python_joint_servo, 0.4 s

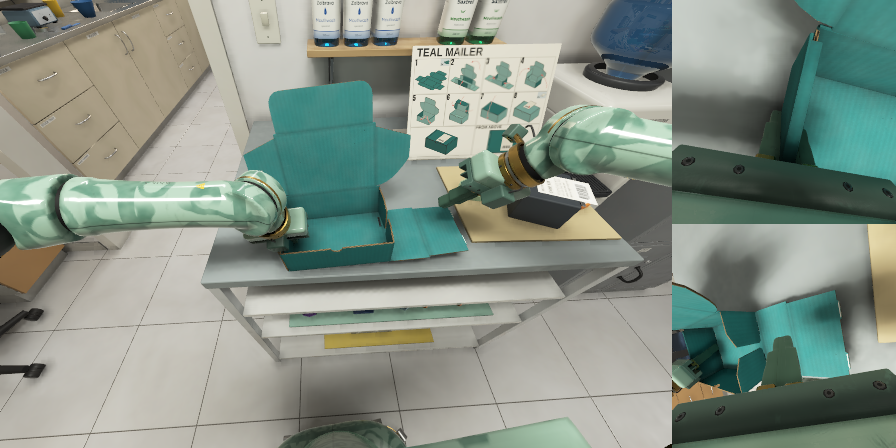R joints 116 77 -107 121 109 -60 67, 504 -278 114, 37 41 -83, -6 -88 -46, 0. L joints 98 25 -101 109 83 -84 113, 526 46 21, 38 -12 -92, -7 -99 10, 9. Torso joints 225. Base. Head -8 50. Camera 192 -11 454, 64 -9 -76, -14 -99 0
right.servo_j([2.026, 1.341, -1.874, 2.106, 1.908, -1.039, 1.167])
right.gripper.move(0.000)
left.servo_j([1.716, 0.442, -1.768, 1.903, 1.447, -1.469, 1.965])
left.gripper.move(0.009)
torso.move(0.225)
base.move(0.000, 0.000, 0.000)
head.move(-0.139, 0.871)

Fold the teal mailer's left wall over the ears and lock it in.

right.servo_j([1.860, 1.439, -1.875, 1.876, 2.277, -0.989, 0.608])
left.servo_j([1.675, 0.505, -1.739, 1.934, 1.368, -1.379, 1.934])
left.gripper.move(0.000)
head.move(-0.138, 0.871)
